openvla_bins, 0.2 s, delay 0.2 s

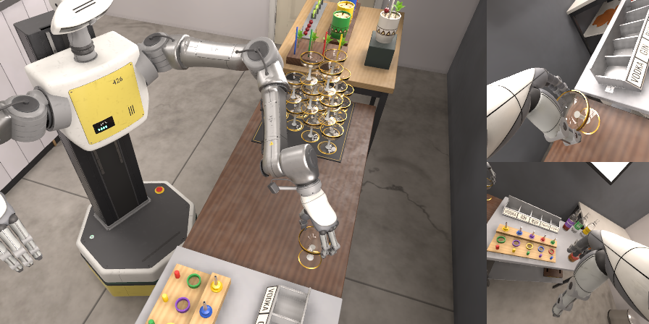R -443 149 748, 0 69 72, 72 50 -48, 104, tips 9 -10 133, 25 112 135, 7 113 135, -11 113 131. L 191 210 1033, 1 70 72, -56 -59 58, 79, tips 11 -5 134, 25 -100 136, 6 -100 135, -11 -44 64. Base. Camera 1043, 0 -69 -72

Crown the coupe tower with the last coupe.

128 128 128 128 128 128 255 128 128 128 128 128 128 128 128 128 128 128 128 132 91 130 128 128 128 158 128 128 128 128 128 128 129 128 129 128 127 127 128 128 128
